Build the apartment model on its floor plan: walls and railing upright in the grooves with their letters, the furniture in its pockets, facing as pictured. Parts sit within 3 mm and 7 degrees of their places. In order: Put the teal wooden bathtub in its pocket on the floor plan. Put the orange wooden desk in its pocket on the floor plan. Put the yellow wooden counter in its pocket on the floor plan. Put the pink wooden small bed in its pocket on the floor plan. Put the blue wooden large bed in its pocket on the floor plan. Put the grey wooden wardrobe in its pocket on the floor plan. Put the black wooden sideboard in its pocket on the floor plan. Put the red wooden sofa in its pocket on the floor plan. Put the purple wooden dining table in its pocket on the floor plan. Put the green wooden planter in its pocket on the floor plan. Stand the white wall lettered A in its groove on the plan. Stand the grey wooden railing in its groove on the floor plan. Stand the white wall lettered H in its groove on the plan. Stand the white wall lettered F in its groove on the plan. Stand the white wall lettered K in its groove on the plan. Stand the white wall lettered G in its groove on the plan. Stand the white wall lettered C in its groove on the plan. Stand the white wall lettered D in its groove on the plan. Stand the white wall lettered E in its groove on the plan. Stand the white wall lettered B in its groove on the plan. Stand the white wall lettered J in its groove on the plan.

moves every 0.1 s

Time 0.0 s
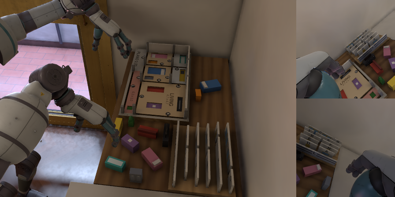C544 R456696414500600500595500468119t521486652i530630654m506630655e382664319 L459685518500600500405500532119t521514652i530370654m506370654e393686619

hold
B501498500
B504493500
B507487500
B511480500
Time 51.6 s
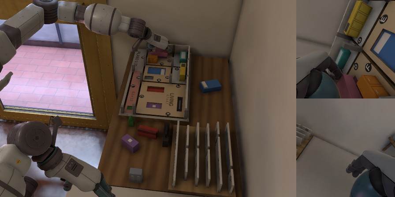C544 R458696358501600499593499463119t521486652i530630654m506630655e376664269 L514746607504582558401497511058t523495654i521388655m509444578e375675588

hold
hold
hold
L499502500501501500500
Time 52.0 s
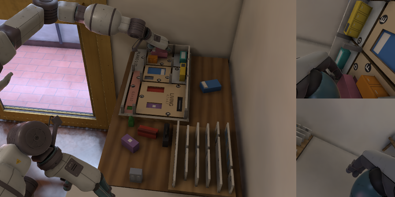C544 R458696359501600499593499463119t521486652i530630654m506630655e376664269 L514746607504582557401497511058t523495654i521388655m509444578e375675588

L498504501502502500500
L498506501502502499500
L499506501
L500505500
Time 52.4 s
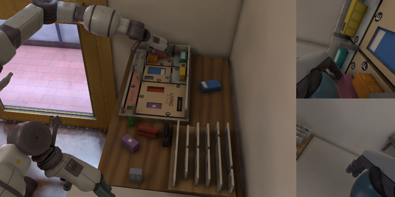C544 R458696359501600499593499463119t521486652i530630654m506630655e376664269 L514749607506580559401498514058t523495654i521388655m509444578e375675588

L501502499
L502501498t500478499i502523500
L502500497
L501501499498500500500
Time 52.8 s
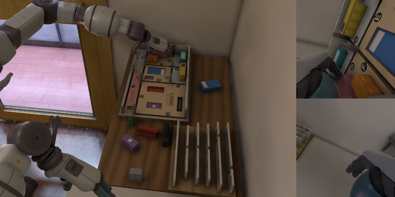C544 R458696359501600499593499463119t521486652i530630654m506630655e376664269 L514749607506580559401498513058t522495653i521389655m509444578e375675588

L500503500495500499500
L499504502494500498500
L499503503495500498500
L499502503
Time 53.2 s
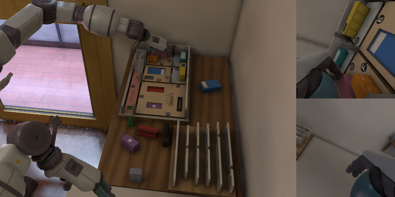C544 R458696359501600499593499463119t521486652i530630654m506630655e376664269 L514750607508584553401501513059t522495653i521389655m509444578e374675588

hold
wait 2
L500502500t499484500i501515500
Lt500495500i501504500
Lt500501500i500499500
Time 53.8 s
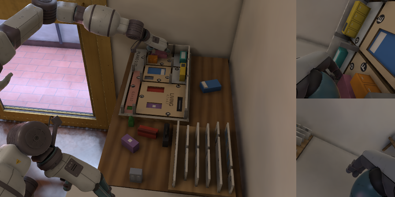C544 R458696358501600499593499463119t521486652i530630654m506630655e376664269 L514750607508584553401501513060t522496653i521388655m509444578e374675588

L500501501
L500499501t501501500
L500496500t500501500i500500501
L500489499t500503500i500497500
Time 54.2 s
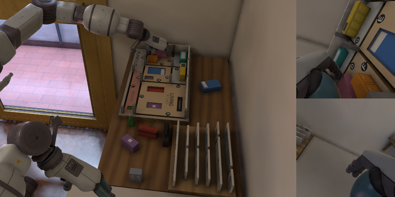C544 R458696359501600499593499463119t521486652i530630654m506630655e376664269 L514750607508584553401501513063t522498653i521386655m509444578e374675588

L502480498499501500500t499496500i500502500m500502515e498504500
L509472491499505500500t500486501i501512501m500502512
L517468483499509500500t500478500i502520500m500500505
L526473473500514501500t499500500i500498499m500499504
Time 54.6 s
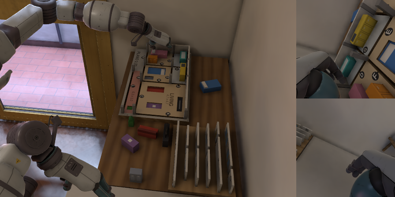C544 R458696359501600499593499463119t521486652i530630654m506630655e376664269 L518739603512585551402501522040t522483654i522401656m509446588e374676588

L533478467500518501500t499504500i499494499
L537486464500520500500t499505499i499495499
L537492464499520500500t500499500i500503500
L536496464499520500500t501490500i501512500m500500497
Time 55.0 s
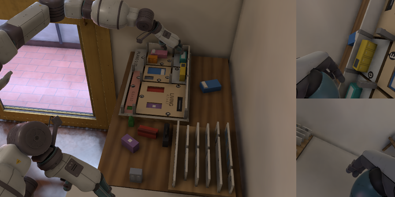C544 R458696358501600499593499463119t521486652i530630654m506630655e376664269 L533734588525585546412500547048t521488653i522395655m509445593e385671585

L537498464499520500500t500499500i500502500m499500500
L537500464499520501500
L537500464499520501500m500500502
L537500464500520500500
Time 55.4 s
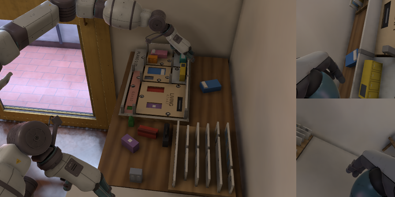C544 R458696358501600499593499463119t521486652i530630654m506630655e376664269 L549733573536586537428500570046t521487653i522396655m508446593e400667579

Re500499500 L536501464500520500500e543490476
L536503464500521501500
L538502465499521501500
L538508464499520501500
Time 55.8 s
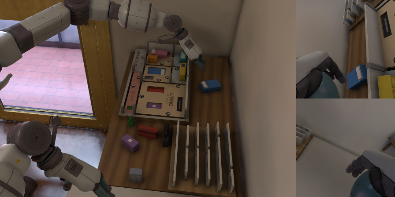C544 R458696359501600499593499463119t521486652i530630654m506630655e376663269 L564734558544586525451500587046t521487653i522396655m509445593e418664567

L538512465500519500500
L534520468500518500500
L528525473500515500500
L518526482500510500500
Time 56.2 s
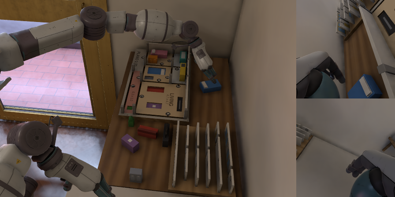C544 R458696358501600499593499463119t521486652i530630654m506630655e376663269 L577742545548587513473500596046t521487653i521396655m509445593e438672549

L509521492e514521480
L502512499501501500500
hold
L500499500
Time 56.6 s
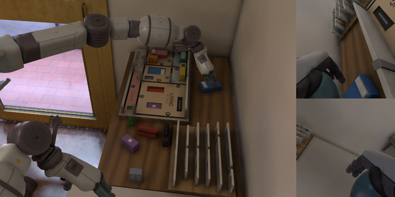C544 R458696359501600499593499463119t521486652i530630654m506630655e376663269 L578747545548587513475500597046t521487653i521396655m509445593e442678543

hold
hold
hold
L500504500500500499500
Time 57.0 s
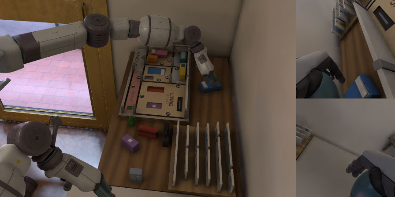C544 R458696358501600499593499463119t521486652i530630654m506630655e376664269 L578747544548587513475499597046t521487653i521396655m509445593e442678543

L500508500500500498500
L499514500
L500516500t500498500i500502500
L500515500t500494500i500505500e500513497
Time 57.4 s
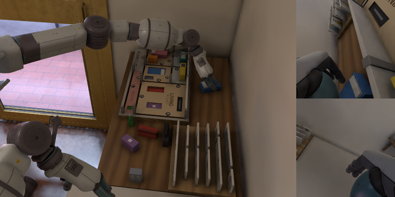C544 R458696359501600499593499463119t521486652i530630654m506630655e376664269 L578752544550586513475500597045t521487653i522397655m509445593e441680544

L500511500t500491500i500509500e501511497
L500506500t500490500i500510500
Lt500496500i500505500m500500499
Lt501489499i501510499m500500496
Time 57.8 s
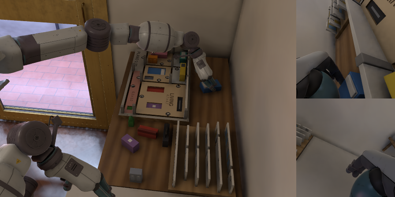C544 R458696359501600499593499463119t521486652i530630654m506630655e376663269 L578754544550586513475500597035t521480653i521404655m509445592e442683543

Lt502482497i503518497
Lt502480497i503519497m500500496
Lt502478496i503522496m500500496
Lt501478496m500500496
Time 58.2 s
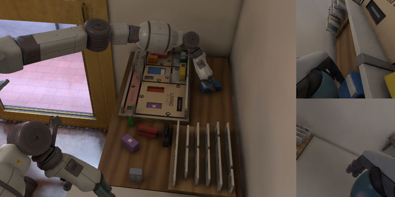C544 R458696359501600499593499463119t521486652i530630654m506630655e376663269 L578754544550586513475500597032t522478653i522406655m509445587e442683543

L500497501m500500496
L500490500t501479496i502521496m500500496
L500478500
L499464500t501480497i502520497m500500496
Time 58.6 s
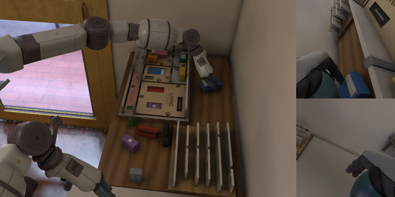C544 R458696359501600499593499463119t521486652i530630654m506630655e376663269 L578749544550586513475500597032t521478653i521406654m509445582e441681544

L497459501500497500500t501481497i503519497
L492464503500492500500m500499497e481475526
L488474504499487500500t501482497i502518497
L486482505499484500500t501483497
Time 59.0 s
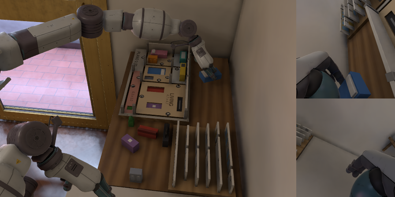C544 R458696358501600500593499463119t521486652i530630654m506630655e376663269 L575736546548586519463500593033t521478653i521405655m509444579e434672553

L485487504499482500500i502517497
L484490504499481500500
L483491505499480500500t501484497
L483493505500480500500
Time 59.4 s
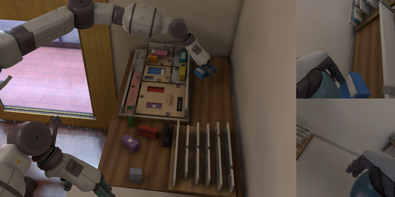C544 R458696359501600500593499463119t521486652i530630654m506630655e376663269 L568732549541586531439500579033t521478653i522406654m509444579e424667563

L484494505500480500500
L484496505500480501500t501482497
L485496507499480501500t501481497i502518497
L485497506499480501500
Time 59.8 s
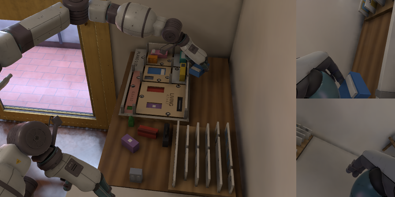C544 R458696358501600500593499463119t521486652i530630654m506630655e376663269 L562730551530587540420500560033t521478653i521406654m509444579e417664568

L484497507500480500500
L484498506500479500500e494496505
Re501502501 L484498506500479501500
L485498506500480501500
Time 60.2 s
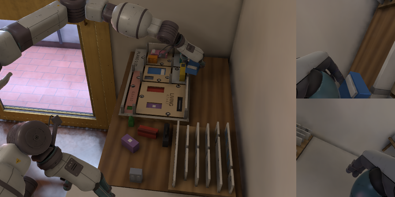C544 R458696359501600499593499463119t521486652i530630654m506630655e376663269 L555730554517587546406500535033t521478653i521406654m509444579e414663571

L484501507500480501500
L486499507500479501500
L485499507500479501500
L485499507500480501500
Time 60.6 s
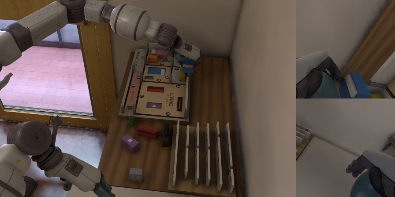C544 R458696359501600499593499463119t521486652i530630654m506630655e376664269 L548730557502587549400499507033t521478653i521406654m509444579e414664571

L485500507500480501500
L485501507500480501500e506496497
L485501507500480501500e506496496
L485501508500479501500e508496496
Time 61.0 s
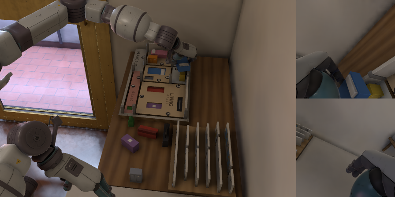C544 R458696359501600499593499463119t521486652i530630654m506630655e376664269 L541730560489588547402498479033t521478653i521406654m509444579e415663570

L484501508500479501500
L485501508500480501500
L485501508500480501500
L485502508500480501500
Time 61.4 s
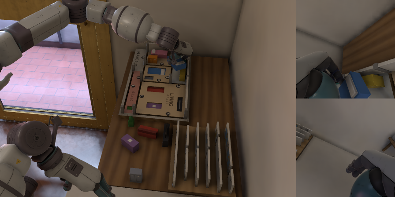C544 R458696359501600499593499463119t521486652i530630654m506630655e376664269 L534731563476588541412498453033t521478653i521406654m509444579e417662569

L484502508500479501500
L484502508500480501500
L484502508500480501500
L485503509500480501500e508497495
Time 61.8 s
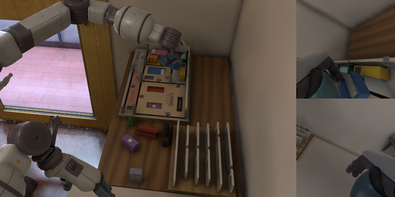C544 R458696359501600499593499463119t521486652i530630654m506630655e376664269 L527732566465588532429497430033t521478653i521406654m509444579e419663567

L484505509500479501500
L484505509499480501500
L484506509499480501500
L484507510500480501500
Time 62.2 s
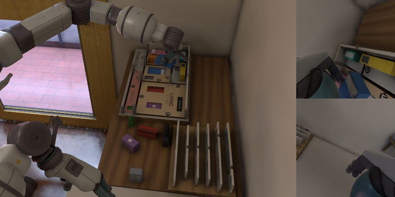C544 R458696359501600499593499463119t521486652i530630654m506630655e376664269 L520734569457588519451495413033t521478653i521406654m509444579e421663566

L484509509500480501500
L484510509500480501500
L485513508500481501500
L485517508500483501500e504503497
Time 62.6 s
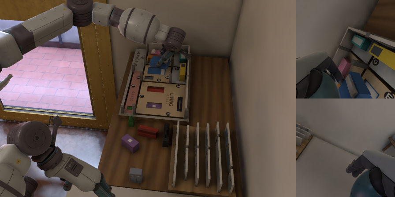C544 R458696359501600499593499463119t521486652i530630654m506630655e376664269 L514739572452588506477495403033t521478653i521406654m509444579e422664564

L488520506500486500500e504503497
L493520504500491500500e503503497
L496515502500496500500
L498508501
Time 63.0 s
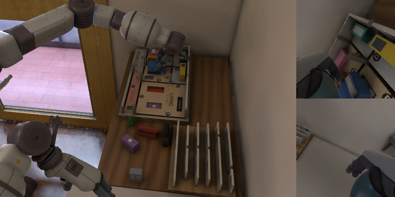C544 R458696359501600499593499463119t521486652i530630654m506630655e376664269 L511746574452588501488494401033t521478653i521406654m509444579e424666563

hold
L500500500500500500500
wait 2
L500502500500499500500
L500504499499498500500
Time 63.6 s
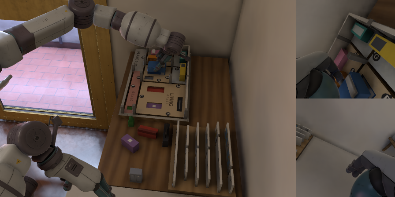C544 R458696359501600499593499463119t521486652i530630654m506630655e376664269 L511746574452588501488494401033t521478653i521406654m509444579e424666563

L500505499
L500505499
L500505500
L499503500
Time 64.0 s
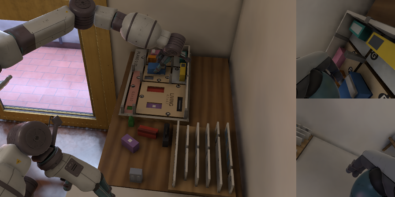C544 R458696359501600499593499463119t521486652i530630654m506630655e376664269 L511749573452588499490493401033t521478653i521406654m509444579e424667563

L499501501
L498500502
hold
L499502500502500501500
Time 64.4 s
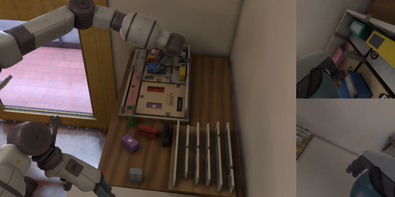C544 R458696358501600499593499463119t521486652i530630654m506630655e376664269 L510749574452588499489493401033t521478653i521406654m509444579e424667563

L501504499504500502500
L501505498504500502500
L501504498503500501500
hold
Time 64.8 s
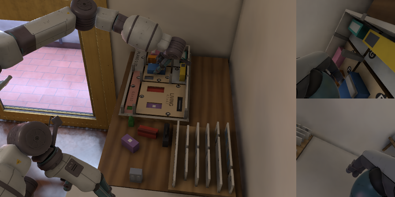C544 R458696358501600499593499463119t521486652i530630654m506630655e376664269 L510751573450587503490498401033t521478653i521406654m509444579e426668561

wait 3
L501501500t500488499i501512499
Lt500497500i500503500
Lt500501500i500499500
L500501500
L500500500t500501500
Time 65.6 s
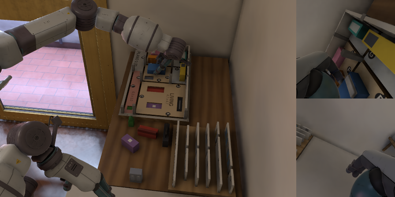C544 R458696358501600499593499463119t521486652i530630654m506630655e376664269 L511751573450587504490498401036t521480653i521404655m509444579e426668561

L500497500i500499500
L500489499t501503500i500497500
L499480495500501500500m500501502
L497473483500505499500t500501500i500499500
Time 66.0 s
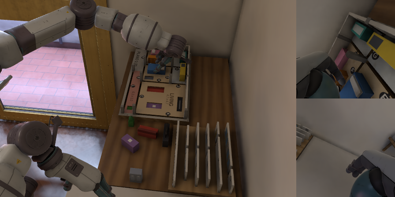C544 R458696359501600499593499463119t521486652i530630654m506630655e376664269 L510746572450587504489498401039t521483653i521401655m509445580e425667562

L495470470500508498500i500501500m500501507
L494473456499512496500t500499500m500500507e489489510
L492481447499514495500m500500508
L491489441498516495500m500500507
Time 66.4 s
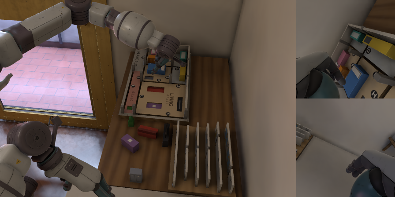C544 R458696358501600500593499463119t521486652i530630654m506630655e376664269 L508736554458590512471500404038t521482653i521402655m509446589e420663566

L491494441498516496500
L491498441497516496500m500500503
L491500440497516496500e503497498
L490501440497516496500e505496496
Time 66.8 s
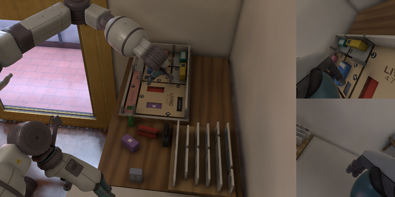C544 R458696359501600499593499463119t521486652i530630654m506630655e376664269 L505735531467593519450500413038t521482653i521402655m509446593e419663567

L491500440496516496500e508495494
L490502441496516496500
L491501441496516497500
L491501441496516497500
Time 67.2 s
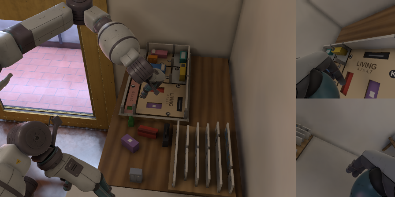C544 R458696359501600499593499463119t521486652i530630654m506630655e376664269 L502735507477595521432500427038t521482653i521402655m509446593e423662564

L491501442495516497500e514496488
L491501442495516497500e514496487
L491500442495516497500e516496485
L491501442495516497500e516497485
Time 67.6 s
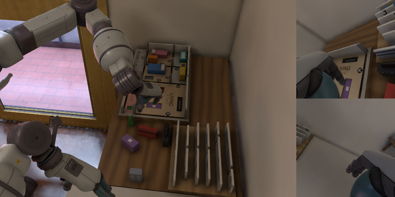C544 R458696359501600499593499463119t521486652i530630654m506630655e376664269 L498735484487597520417500444038t521482653i521402655m509446593e429661559

L491501442494516497500e516497484
L491501442494516498500e517497483
L491502442494516498500e518499480
L492501443494516498500e518499479
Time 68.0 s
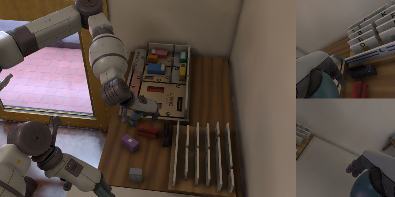C544 R458696359501600499593499463119t521486652i530630654m506630655e376664270 L495736460494599516407500464038t521482653i521402655m509446593e436660551

L492500442494517499500e518500478
L491501443494517499500e518498477
L492501443494516499500
L492502443494516499500
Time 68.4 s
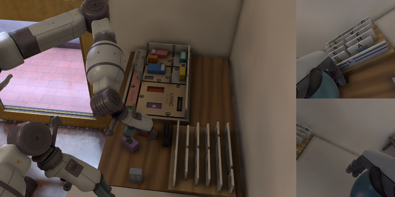C544 R458696359501600499593499463119t521486652i530630654m506630655e376665270 L492736437499600510401500486038t521482653i521402655m509446593e444659541

L493502443494516500500e518501473
L493504446494516500500e516501474
L494504450494515500500e514502476
L495506462495511500500e511504480
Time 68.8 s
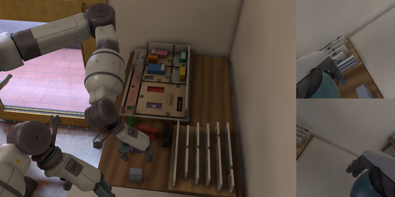C544 R458696358501600499593499463119t521486652i530630654m506630655e376664269 L489737415500600503400500508038t521482653i521402655m509446593e451659530

L497510476497507500500
L500505489
hold
hold
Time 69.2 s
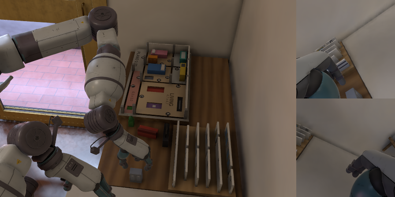C544 R458696359501600499593499463119t521486652i530630654m506630655e377665269 L489739411500600501401500511038t521482653i521402655m509446593e453661527

hold
hold
L500505499
L500510499499501501500
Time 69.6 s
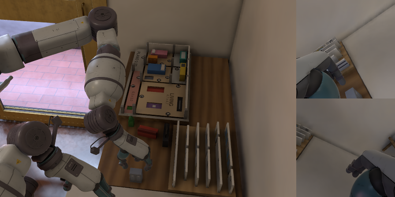C544 R458696358501600499593499463119t521486652i530630654m506630655e377665269 L489740411500600501401500512038t521482653i521402655m509446593e453661527

L499516500
L500517501t500498500i500502500
L499516500t500495500i500505500
L500512499t500492500i501508500
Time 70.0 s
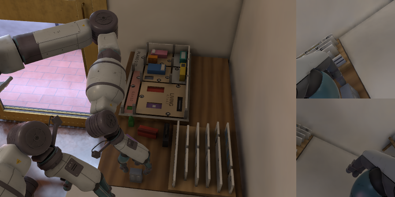C544 R458696359501600499593499463119t521486652i530630654m506630655e376665269 L489746411500600500401500512033t521479653i521406655m509446593e453665527

Lt500490500
L500503500t500496500i501505500
Lt500502500i500505500
Lt501495499i501507499m500500499
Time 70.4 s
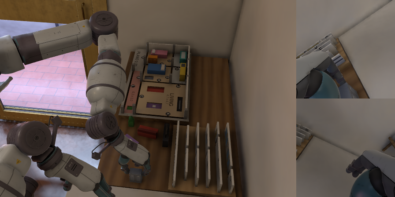C544 R458696359501600499593499463119t521486652i530630654m506630655e377665269 L489748411500600500401500512027t521475653i522411655m509446593e453666527

Lt501486497i502514497m500500496
Lt502477495i503518495
Lm500500496
L500496501t502478495i503519495m500500496e500493499
